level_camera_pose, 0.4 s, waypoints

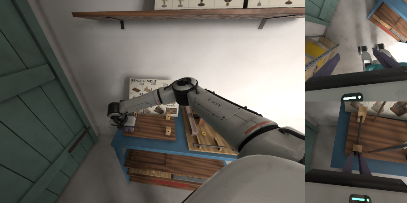R -150 527 433, 4 93 37, 99 0 -12, 19. L -318 253 -21, 0 100 0, 84 0 55, 128. Base. Head -33 35. Camera 601, 0 58 82, 100 0 0
R463632358504593537599500488019 L421563245500600500584500555128 B500500500 E500500

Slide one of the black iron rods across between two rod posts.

R463632358505593537599500488031
